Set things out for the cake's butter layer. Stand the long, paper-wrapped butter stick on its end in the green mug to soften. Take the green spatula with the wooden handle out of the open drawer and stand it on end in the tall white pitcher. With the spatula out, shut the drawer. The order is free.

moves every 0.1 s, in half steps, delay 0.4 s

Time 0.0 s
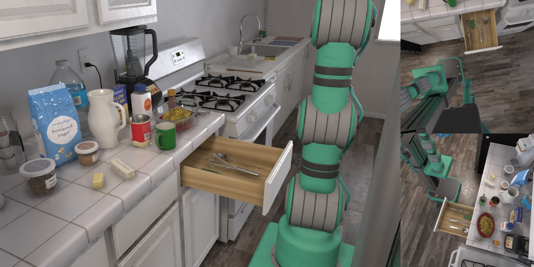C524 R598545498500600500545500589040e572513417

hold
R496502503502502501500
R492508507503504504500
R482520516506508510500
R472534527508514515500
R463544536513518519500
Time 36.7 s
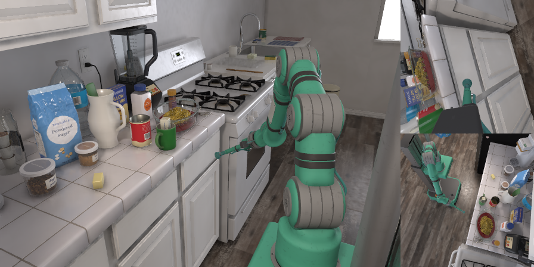C524 R520668568434557549546582466040e570548472

hold
hold
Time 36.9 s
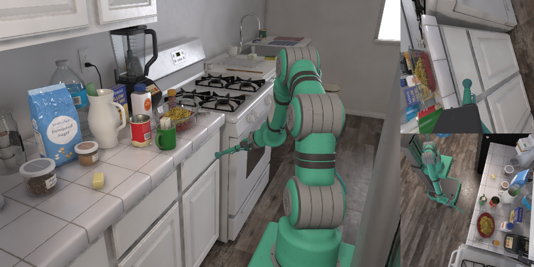C524 R520668568434557549546582466040e570548472

hold
hold
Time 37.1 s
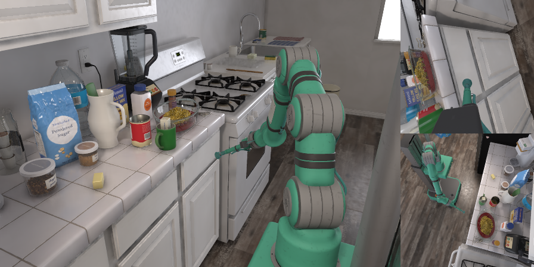C524 R520668568434557549546582466040e570548472

done
